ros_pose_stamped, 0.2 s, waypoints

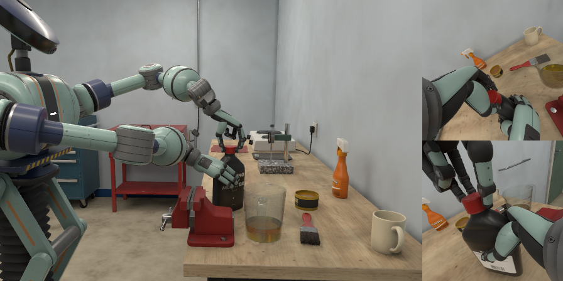R 618 215 114, 60 47 -65, 62 -78 0, 49, tips 15 7 125, 21 71 125, 4 72 125, -12 72 121. L 614 212 220, 0 0 -100, -98 -21 0, 30, tips 16 -24 124, 24 -67 125, 6 -71 125, -10 -41 57. Camera 594 -943 439, -4 99 -16, 100 4 0
right_pose: {position: {x: 0.6184, y: 0.2155, z: 0.1142}, orientation: {x: -0.857, y: -0.298, z: -0.397, w: 0.138}}
right_gripper: {position: 0.0492}
right_thumb: {thumb_x: 0.0151, thumb_y: 0.0074, thumb_z: 0.1245}
right_index: {index_x: 0.0212, index_y: 0.0713, index_z: 0.1251}
right_middle: {middle_x: 0.0042, middle_y: 0.0718, middle_z: 0.1252}
right_ring: {ring_x: -0.0122, ring_y: 0.0721, ring_z: 0.1215}
left_pose: {position: {x: 0.6137, y: 0.2118, z: 0.2202}, orientation: {x: 0.777, y: -0.629, z: -0.002, w: 0.000}}
left_gripper: {position: 0.0295}
left_thumb: {thumb_x: 0.0164, thumb_y: -0.0244, thumb_z: 0.1238}
left_index: {index_x: 0.0244, index_y: -0.0673, index_z: 0.1255}
left_middle: {middle_x: 0.0061, middle_y: -0.0705, middle_z: 0.1252}
left_ring: {ring_x: -0.0098, ring_y: -0.0412, ring_z: 0.0573}

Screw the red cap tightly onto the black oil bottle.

right_pose: {position: {x: 0.6197, y: 0.2150, z: 0.1094}, orientation: {x: -0.858, y: -0.299, z: -0.393, w: 0.139}}
right_gripper: {position: 0.0346}
right_thumb: {thumb_x: 0.0136, thumb_y: 0.0497, thumb_z: 0.1146}
right_index: {index_x: 0.0204, index_y: 0.0506, index_z: 0.1191}
right_middle: {middle_x: 0.0048, middle_y: 0.0583, middle_z: 0.1213}
right_ring: {ring_x: -0.0120, ring_y: 0.0669, ring_z: 0.1204}
left_pose: {position: {x: 0.6132, y: 0.2099, z: 0.2173}, orientation: {x: 0.723, y: -0.691, z: -0.001, w: 0.002}}
left_gripper: {position: 0.0149}
left_thumb: {thumb_x: 0.0185, thumb_y: -0.0601, thumb_z: 0.1090}
left_index: {index_x: 0.0209, index_y: -0.0459, index_z: 0.1182}
left_middle: {middle_x: 0.0057, middle_y: -0.0500, middle_z: 0.1170}
left_ring: {ring_x: -0.0098, ring_y: -0.0416, ring_z: 0.0569}
